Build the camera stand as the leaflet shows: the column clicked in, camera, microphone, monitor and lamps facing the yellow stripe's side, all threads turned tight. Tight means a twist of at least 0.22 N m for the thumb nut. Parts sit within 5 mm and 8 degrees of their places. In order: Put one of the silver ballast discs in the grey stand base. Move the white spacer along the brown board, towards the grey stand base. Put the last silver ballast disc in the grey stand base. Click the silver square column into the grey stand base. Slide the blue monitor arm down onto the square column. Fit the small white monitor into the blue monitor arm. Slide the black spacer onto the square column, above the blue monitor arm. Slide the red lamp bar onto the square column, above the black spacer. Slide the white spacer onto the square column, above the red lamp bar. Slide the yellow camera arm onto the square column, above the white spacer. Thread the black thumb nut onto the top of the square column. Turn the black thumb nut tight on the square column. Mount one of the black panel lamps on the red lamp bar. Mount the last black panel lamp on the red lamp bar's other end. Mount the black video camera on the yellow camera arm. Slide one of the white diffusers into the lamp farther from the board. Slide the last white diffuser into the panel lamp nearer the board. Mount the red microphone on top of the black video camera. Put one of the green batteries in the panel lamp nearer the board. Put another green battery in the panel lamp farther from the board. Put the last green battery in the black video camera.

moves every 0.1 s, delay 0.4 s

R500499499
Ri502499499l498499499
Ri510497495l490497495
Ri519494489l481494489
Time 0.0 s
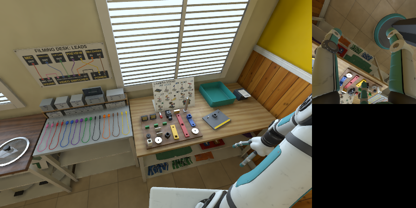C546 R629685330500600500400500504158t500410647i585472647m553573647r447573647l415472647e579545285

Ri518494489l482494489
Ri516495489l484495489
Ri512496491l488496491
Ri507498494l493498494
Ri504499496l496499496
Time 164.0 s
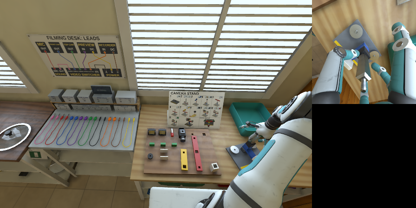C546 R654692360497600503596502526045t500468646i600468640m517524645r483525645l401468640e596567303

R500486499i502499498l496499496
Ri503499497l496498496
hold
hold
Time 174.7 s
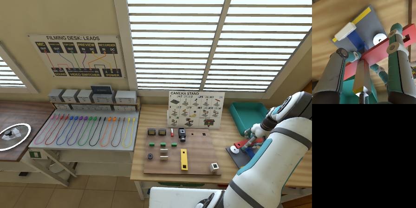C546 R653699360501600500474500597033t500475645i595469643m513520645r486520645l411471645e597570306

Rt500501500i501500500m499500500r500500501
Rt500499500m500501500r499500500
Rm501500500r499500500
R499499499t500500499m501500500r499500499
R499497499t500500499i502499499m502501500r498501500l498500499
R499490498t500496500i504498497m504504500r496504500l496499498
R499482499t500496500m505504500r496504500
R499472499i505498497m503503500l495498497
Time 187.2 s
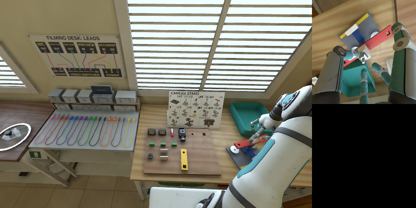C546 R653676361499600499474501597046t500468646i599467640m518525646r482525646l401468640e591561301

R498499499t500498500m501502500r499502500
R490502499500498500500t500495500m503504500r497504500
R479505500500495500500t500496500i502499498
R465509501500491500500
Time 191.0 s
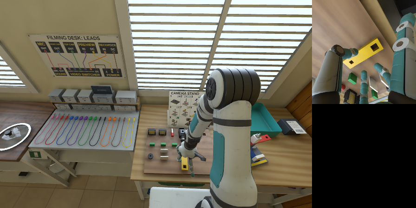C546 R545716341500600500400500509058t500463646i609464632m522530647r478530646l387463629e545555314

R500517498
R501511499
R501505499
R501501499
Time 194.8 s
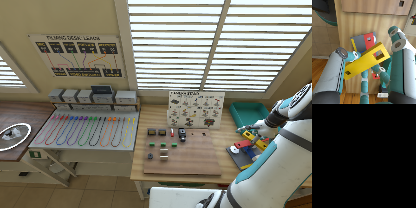C546 R642673349499600500583501556038t500473645i589471645m515523645r486523645l405469643e582549292

R503512499500502499500
Rr507476488
R499499499
hold
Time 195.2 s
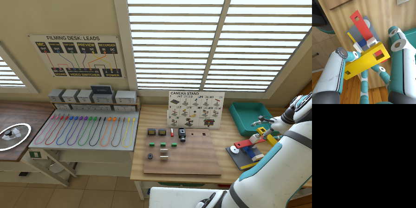C546 R656670350499600500596501526038t500473645i589471645m515522645r486523645l405469643e589555293

Rm493475487
hold
hold
R498498499
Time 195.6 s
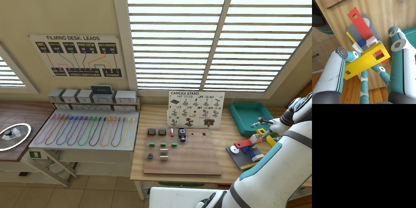C546 R657673350500600500597500526038t500473645i589471645m515522645r486522645l405469643e591556294

R497498498r506476488
hold
R499498499
Rm494474487r505476488
R499499499
R499503499499500500500
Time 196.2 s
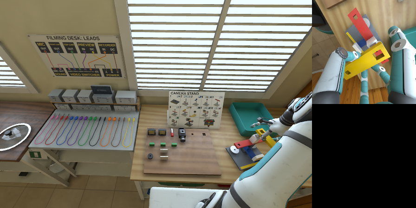C546 R656673350500600500597500526038t500473645i589471645m515522645r485522645l405469643e591556294

R499508499
R499511500
R499511499
R499510499
R499510499
R499508499m495474487r504476488
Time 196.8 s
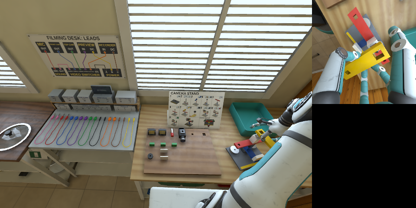C546 R657675350500600499597501526038t500473645i589471645m515522645r485522645l405469643e591557295

R499506499
hold
hold
hold
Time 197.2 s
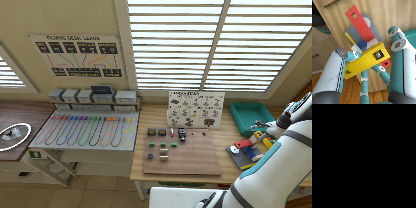C546 R657680350500600499597500526038t500473646i589471645m515522645r485522645l405469643e593559296

Rt500523488m493482491r507484492l496499497
Rt500508497m499493498r501494498l499499499
Rt500499500m501500500r499500500l499500500
R499498499m501500500r499500500
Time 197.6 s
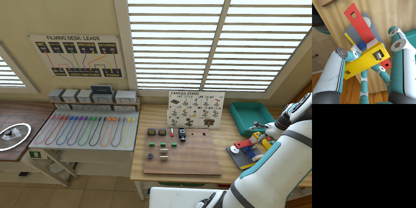C546 R657682350500600499597501526038t500472646i589471645m515522645r485522645l405469643e594560297

Rm501500500r499500500
R498497499t500500499m501500499r499500499
R498493499t500498500i504499498m503503500r497502500l496499498
R499489499t500494500i510497494m505505500r496505500l492497495
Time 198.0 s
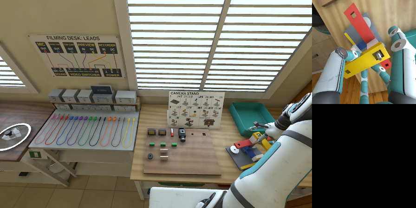C546 R657682350500600499597501526041t500470646i589471645m515523646r484523646l407470644e594560297

R499486499i516495491m506505500r495505500l488496491
R499486499i515495490m504503501r497504501l492497494
R499491499i511496492m501501501l493498495
Ri508497493r500500501l494498494
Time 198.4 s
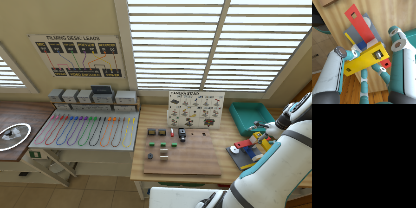C546 R656681350500600499597500526045t500469646i591471644m517525646r483525646l403469642e593560296

Ri506498495
Rl494498494
R499497499t500501501i502499498m499498500r501498500
R497490499t500504501m498497500r502497500
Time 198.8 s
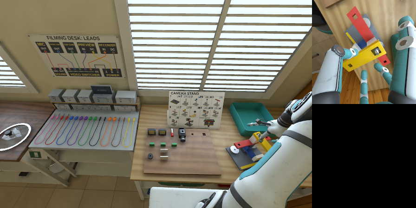C546 R657676350500600499597500526056t500464646i606466635m521529647r479529646l393466635e592558295

R492482499500499500500t500503499i500500501m498497499r502497499l496498496
R479481498500496500500t500501500i501500499m499499500r501499500l495498496
R465485498500493500500t500501500l498499498
R452495498500490500500l496499496
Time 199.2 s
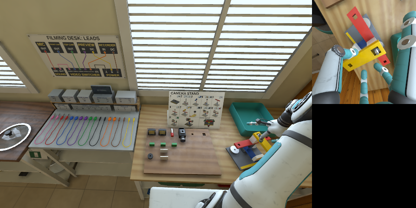C546 R656676350500600499597501526054t500464647i612464630m520528647r480528647l392465634e592558295

R443504499500489500500i503499497
R439510498500488500500r500499500
R439513498500488501500i504499496
R439515498500487501500i503499497
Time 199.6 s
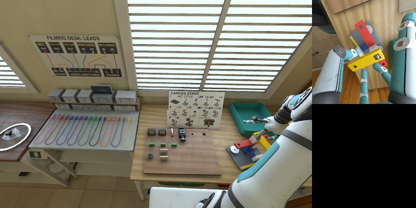C546 R645669350500600499594500533050t500467647i610464632m519527647r481527647l389464631e585551292

R440516498500485501500
R440516498500484501500
R440516498500483501500
R440516498500483501500
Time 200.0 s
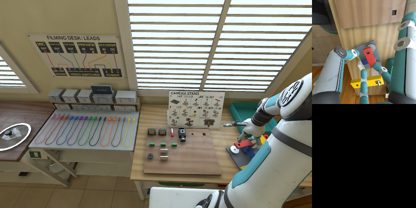C546 R619674350500600499587500550049t500468647i611464631m519527647r481526647l387463629e573545290

R440516498501482501500
R440515498501482501500
R441515498500482501500
R441516499500481501500
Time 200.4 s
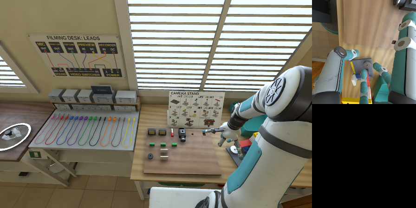C546 R593682349501600499571501570049t500468647i612464630m519527647r481526647l387463629e564542290

R440516499501480501500
R440516498501480501500
R440516498500480501500
R441516499500480501500
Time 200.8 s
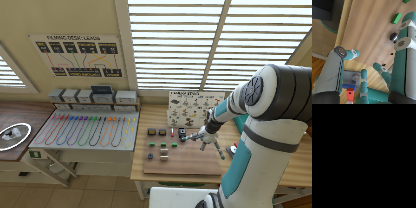C546 R566689349501600499549501587049t500468647i612464630m519527647r481526647l387463629e555542293

R441516499500480502500
R440516499500480502500
R440516499500481501500
R441516499501481501500
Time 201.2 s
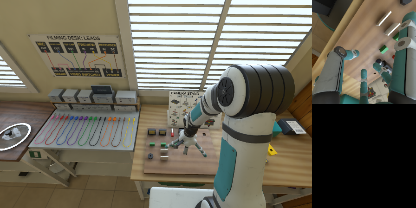C546 R540696348502600499521500598049t500468647i612464630m519527647r481526647l387463629e544544299

R442516499501482502500
R447517499500483502500
R455517500500486501500
R470517500500491501500
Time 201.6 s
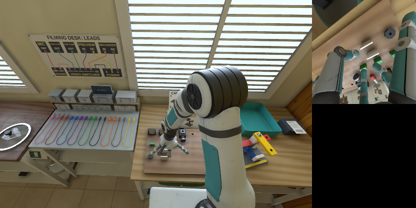C546 R513704348502600499491501600049t500468647i612464630m519527647r481526647l387463629e530549305

R484515500500495501500
R494509500
hold
hold
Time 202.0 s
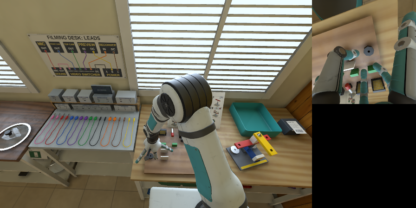C546 R492712348501600500468500595049t500468647i612464630m519527647r481526647l387463629e516557308

hold
hold
hold
R502499499
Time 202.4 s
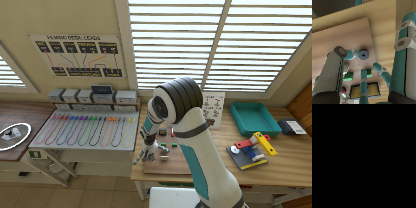C546 R489715348501600500465500594049t500468647i612464630m519527647r481526647l387463629e512560310

hold
R502499499
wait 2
R501506499
R501513499
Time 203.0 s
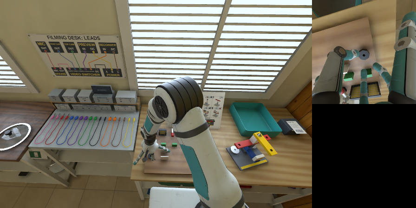C546 R489715348500600500465500594049t500468647i612464630m519527647r481526647l387463629e512560310

R501519500500499500500
R500521500
R501517499
R501511499
R501505499
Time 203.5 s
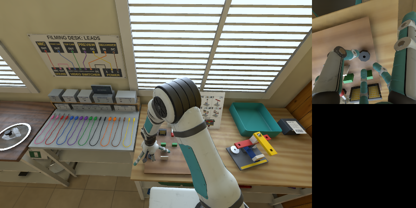C546 R489717348500600500465500594049t500468647i612464630m519527647r481526647l387463629e511563312

hold
hold
Rt500502500i501499499m499498500r502499500
Rt500505500m497495500r504496500
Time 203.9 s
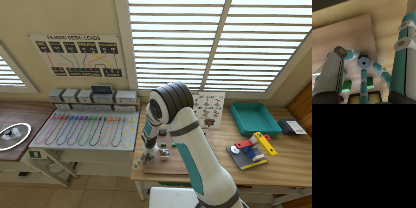C546 R489726348501600500464500593049t500468647i612464630m519527647r481526647l387463629e509568316

Rt500509500m495493500r505493500
Rt500511500i501500499m494491500r506491500
Rt500502499m498498499r501498499
Rt500505497i499501501m496495497r503495497l503501503
Rt500510494i497501503m494492495r506492495l506502505
Rt500513494i494502505m493491495r507491495
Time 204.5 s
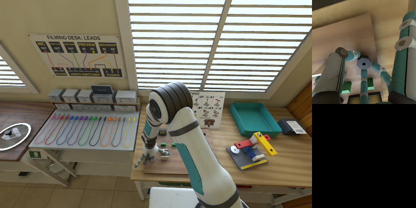C546 R489726348500600500464500593040t500472647i612463630m517523647r484523647l387463629e509569316

R501497499i493502506l506502505
R502488499i493502505l506502505
R505478500500499501500i494502504l506502505
R516471503500496501500i495501503l506502504
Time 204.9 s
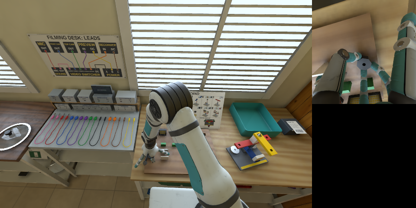C546 R489726348500600500464500593032t500477646i610464632m514519646r486519646l389464631e509569316

R529470506500493500500i494502504l506502504
R544474509500489499500i493502504l507502504
R555479511500485500500l507502504
R560481513500484500500l507502504
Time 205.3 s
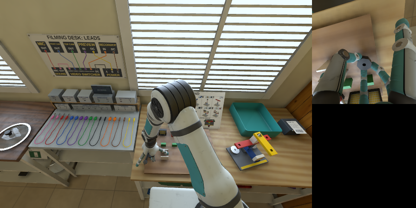C546 R490722348500600500464500593031t500477646i601467639m514519646r486519646l396467637e511565314

R562480513500484499500i497501502l507502504
R562480513500484499500i496501502
R562480513500483499500
R562480513500483499500i499501500
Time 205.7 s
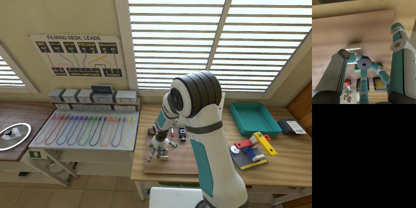C546 R508710352499600500449500586031t500477646i594469643m514519646r486519646l404469641e524556311

R562480513500483499500i499501500
R562480514500482499500
R563480513500482499500
R563480510500482499500
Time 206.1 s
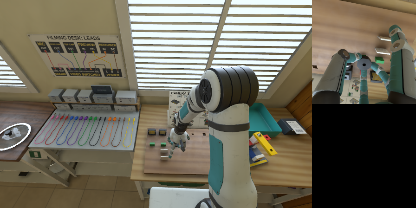C546 R534702358499600500429500571031t500478646i591470645m514519646r486519646l410471645e540550308

R563480505500482499500
R564480500500482499500
R564480497500481499500
R563480496501481499500
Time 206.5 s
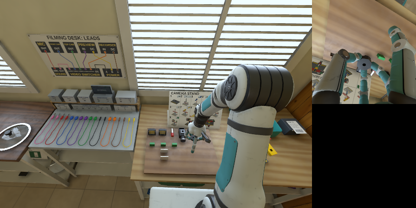C546 R561694364499600500413500549031t500478646i590471645m514519646r486519646l411471645e553548305

R563480495501481499500
R563480495500480499500
R563481495500479499500
R563481495500479499500
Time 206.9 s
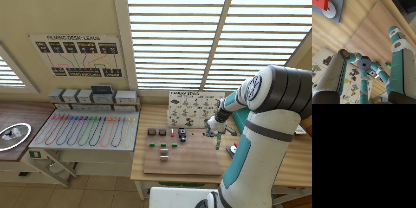C546 R589685365499600500403500523031t500478646i590471645m514519646r486519646l411471645e564547301

R562480494500478499500
R561480494500478499500
R557482495500479500500
R547488496500482500500
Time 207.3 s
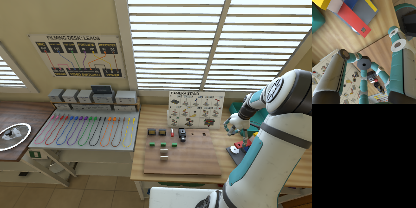C546 R616677363500600501400500493031t500478646i590471645m514519646r486519646l411471645e573549297

R536496496500487499500
R520506497500492499500
R507514499
R501511499
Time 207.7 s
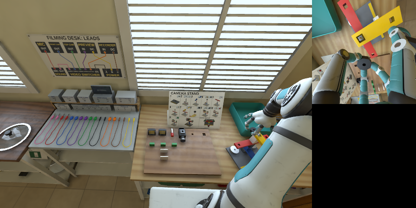C546 R643668361499600500408499461031t500478646i590471645m514519646r486519646l411471645e584553297

R499503499500500499500
hold
Rr508492495
hold
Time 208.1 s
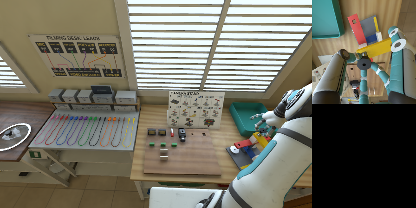C546 R653671360499600500414499448031t500478646i590471645m514519646r486519646l411471645e590558298

hold
hold
R498498499
hold
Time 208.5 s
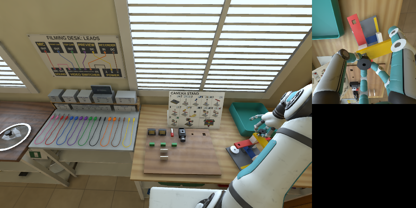C546 R654672360500600500414500448031t500478646i590471645m514519646r486519646l411471645e590558298

hold
R499499499
hold
hold
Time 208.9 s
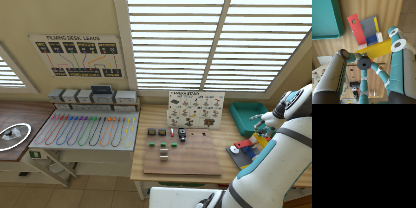C546 R653672360500600500414500448031t500478646i590471645m514519646r486519646l411471645e590558298

R500500500
R500501500
R500502499
R499502499
R499503499
R499504499
R499505499
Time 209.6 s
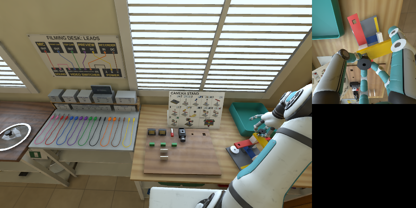C546 R653672360500600500414500448031t500478646i590471645m514519646r486519646l411471645e590558299

R499504499
R499504499t500510495m492491495r506491495
R499503499
R499501499
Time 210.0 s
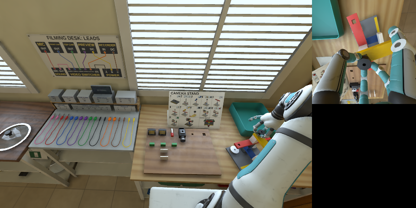C546 R653674360500600500414500448031t500478646i590471645m514519646r486519646l411471645e590559299

hold
hold
R500501499500507500500
R500501499500516500500
R499501499500531500500
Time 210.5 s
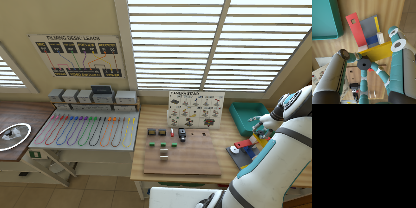C546 R653676360500600500414500448031t500477646i590471645m514519646r486519646l411471645e591560300

R499501499500546500500
R499500499500553500500
R499500499500554500500
R499500499500553500500
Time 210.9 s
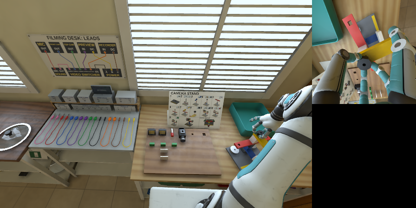C546 R654676360500600500409500458030t500478646i590471645m514519646r486519646l411471645e591560300

R499500499500552500500
R499500499500551500500
R499500499500551500500
R499500499500551500500
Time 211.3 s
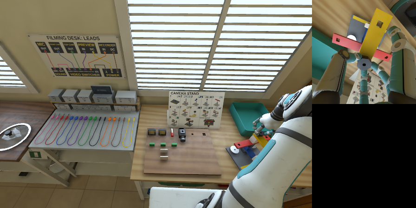C546 R653676360500600500408500540030t500477646i590471645m514519646r486519646l411471645e591560300

R499500499500551500500
R499500499500552500500
R499500499500552500500
R499500499500551500500
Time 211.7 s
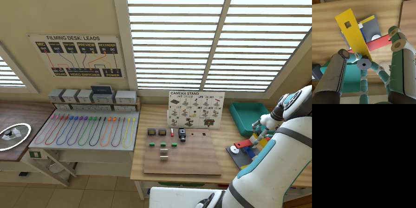C546 R653676360500600500462500593030t500477646i590471645m514519646r486519646l411471645e591560300

R499500499500551500500
R499500499500551500500
R499500499500551500500
R499500499500552499500
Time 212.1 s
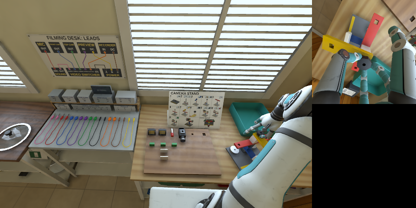C546 R653676360500600500538500593030t500477646i590471645m514519646r486519646l411471645e591560300

R499500499500552499500
R499500499501551500500
R499500499501551500500
R499500499500551500500
